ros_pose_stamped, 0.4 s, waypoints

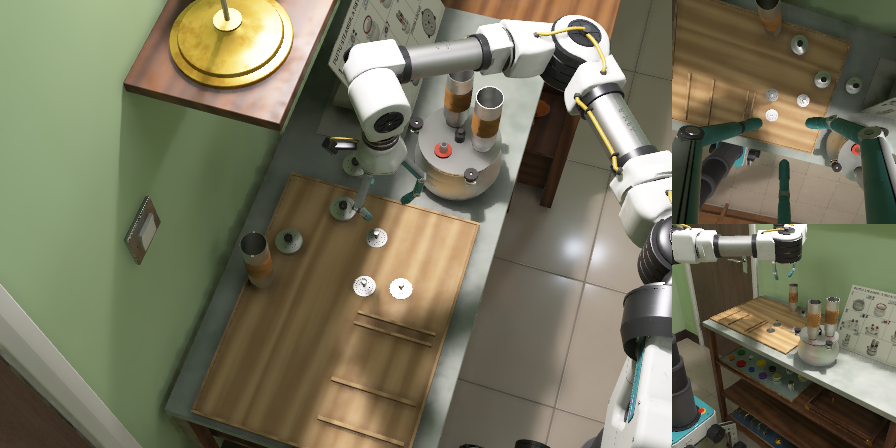R 499 -300 302, 0 -1 -100, -29 -96 1, 68, tips 0 -40 199, 35 20 200, -35 21 199. Base. Camera 277 490 1747, 17 -44 -88, -96 -29 -4
pose: {position: {x: 0.4995, y: -0.2997, z: 0.3023}, orientation: {x: 0.989, y: -0.146, z: 0.001, w: 0.005}}
gripper: {position: 0.0677}
thumb: {thumb_x: 0.0000, thumb_y: -0.0401, thumb_z: 0.1992}
index: {index_x: 0.0348, index_y: 0.0200, index_z: 0.1995}
middle: {middle_x: -0.0349, middle_y: 0.0206, middle_z: 0.1993}
base: {forward: 0.0000, left: 0.0000, turn_left: 0.000}

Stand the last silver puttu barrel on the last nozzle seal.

pose: {position: {x: 0.6045, y: -0.2594, z: 0.2599}, orientation: {x: 0.792, y: -0.610, z: 0.002, w: 0.003}}
gripper: {position: 0.0679}
thumb: {thumb_x: 0.0000, thumb_y: -0.0399, thumb_z: 0.1992}
index: {index_x: 0.0351, index_y: 0.0201, index_z: 0.1996}
middle: {middle_x: -0.0352, middle_y: 0.0207, middle_z: 0.1993}
base: {forward: 0.0002, left: 0.0002, turn_left: 0.000}
